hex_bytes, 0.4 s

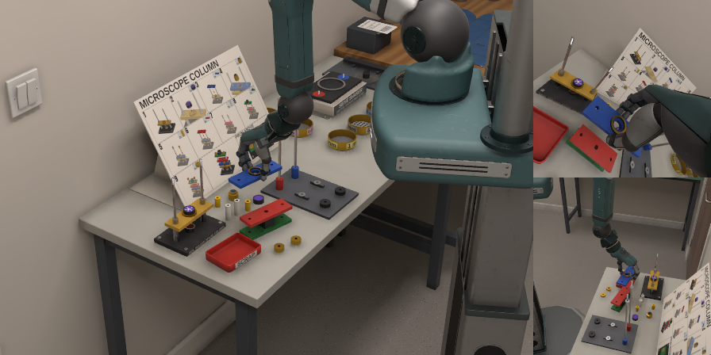R -26 1055 1730, -1 100 0, -66 -1 76, 39, tips 15 20 124, 24 74 125, 7 74 126. Base. Camera 1220, 0 53 85, 100 0 0

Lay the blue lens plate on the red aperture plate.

736784C058107F4872C04800800800800800800800800800800800800
